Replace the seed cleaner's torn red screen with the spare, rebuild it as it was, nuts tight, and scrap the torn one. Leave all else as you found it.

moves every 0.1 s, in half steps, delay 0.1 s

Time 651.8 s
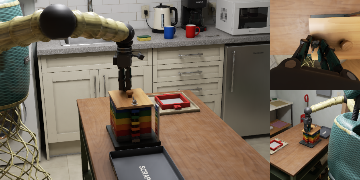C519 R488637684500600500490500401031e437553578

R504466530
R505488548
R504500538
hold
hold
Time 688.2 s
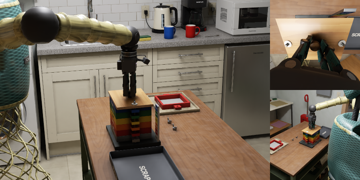C519 R493639661500600500492500400029e426554565

hold
R500490500
R500476500
R500458502
R500444502
R510442499
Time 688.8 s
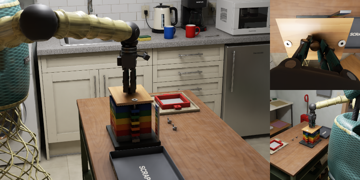C519 R493631661500600500492500400029e425550565

R526456493500502500500
R542476490500506500500
R553496485500508500500
R559506485500506500500
R561508485500506500500
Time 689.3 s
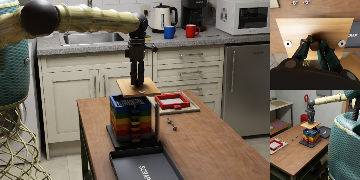C519 R505626658499600500487500401029e427549568

R559506485500508498500
R559506485500508498500
R559506485500506498500
R561506485500506500500
R561506485498506500500
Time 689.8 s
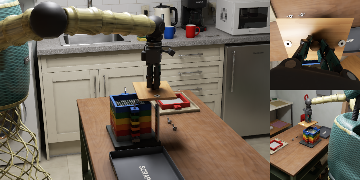C519 R521628653499600501481500402029e433552574

R559506485498508498500
R559508485500508498500
R559508485500506498500
R559510483500506498500
R557514485500506498500
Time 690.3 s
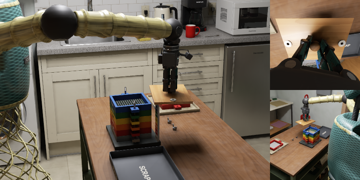C519 R538631648499600500474500403029e440555581

R557518485500506498500
R555522487498506498500
R553528487498508498500
R551532487500506498500
R545536488500504498500
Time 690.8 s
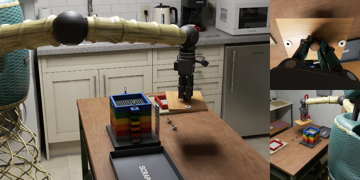C519 R553638644500600500469500405029e447562590

R542542490500506500500
R540546492
R536550492500504498500
R530552494
R524554493498504498500
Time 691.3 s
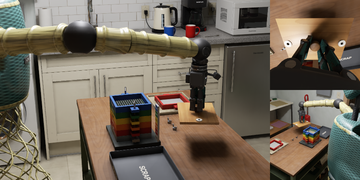C519 R563651641500600501465500406029e453572597

R520558495
R516558497500502500500
R512560497
R510558497
R506560500
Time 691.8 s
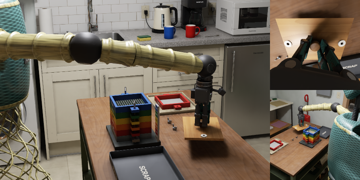C519 R567668640499600500463500407029e457582603

R504560500
R502556500
R500546502500502498500
R498532502
R498518500
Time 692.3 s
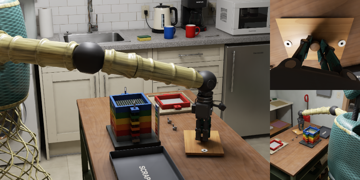C519 R568682640500600500462500407029e458591606

R500510500500500500523
hold
hold
hold
hold
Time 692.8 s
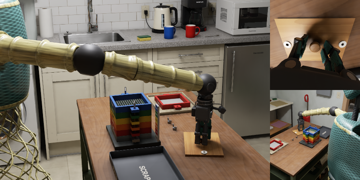C519 R568684640500600500462500407053e458592606

hold
hold
R498484500
R498462500
R500428500
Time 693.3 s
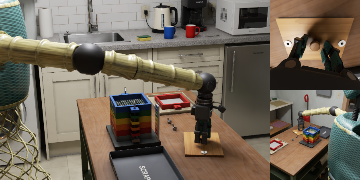C519 R568680640500600500462500407053e457589605

R496404502
R480386505500506500500
R458388508500512500496
R433400512500520502500
R409420517500528502493
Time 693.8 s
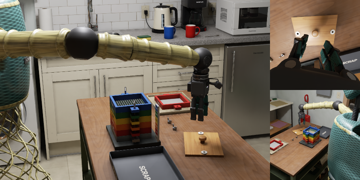C519 R560652641501600500455500411049e451571594

R393440520500532502500
R383454522500534502497
R379460523500536502500
R379460525502538502497
R379462525502536502500
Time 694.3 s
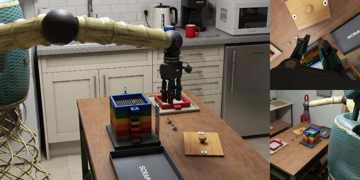C519 R529639647502600500429501430039e436555575

R379462523500536504497
R381462523500536504500
R381464523500536502497
R379472523500538502500
R381484525500536504500
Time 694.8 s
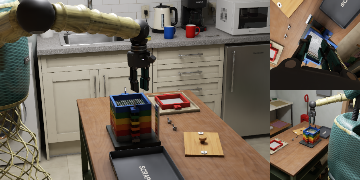C519 R497629653502600500409501458033e421544564

R399506522500530504500e468494472
R421530516500524502497e481508477
R443558511502518502500
R458576508502512502500
R476572505500508502500
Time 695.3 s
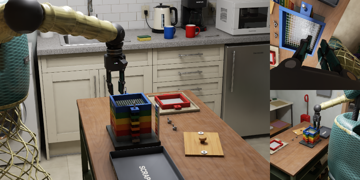C519 R477640657501600500403501477030e417546560

R492556502
R498534502
R500518502
hold
R500502500
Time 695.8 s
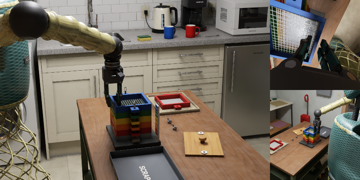C519 R476649658500600500402500479030e419549560

hold
hold
hold
R500500502500500500470
hold
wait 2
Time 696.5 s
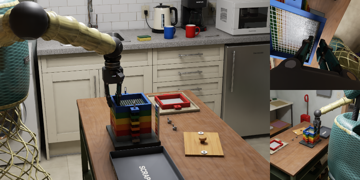C519 R476649658500600500402500479010e419549560

hold
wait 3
R500484500
R500462500
R500432502
R498406504
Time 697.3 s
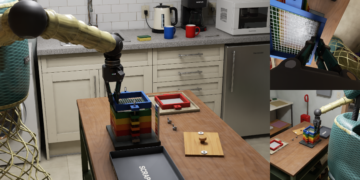C519 R476644657500600500402500479010e417546560

R497400512
R495412524e493464512
R491438551e514470527
R484466575
R479492597
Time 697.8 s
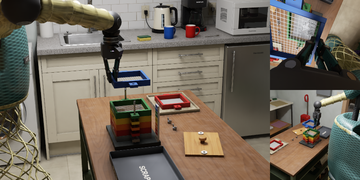C519 R474622665500600500402500479010e418535566

R474506614
R473514622
R472520620
R474532616
R476548609
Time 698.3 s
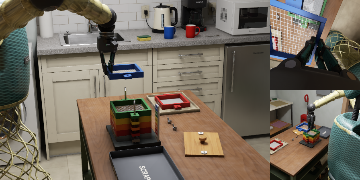C519 R467625696500600499402500479010e435530590

R477568597e563524591
R480586583e561540583
R486604565
R489614547
R492620530
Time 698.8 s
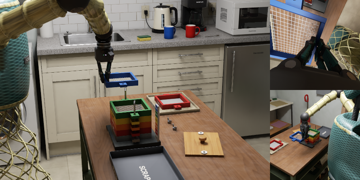C519 R462647719499600499402499479010e451540613

R495622520
R499622510
R498616502
R500592498
R500566498
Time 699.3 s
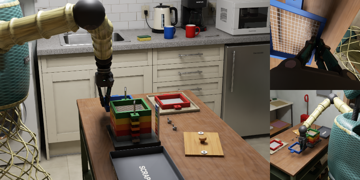C519 R461679723499600500402499479010e460557623

R500538498
R500520500500500498520
R500506500
hold
R500500498
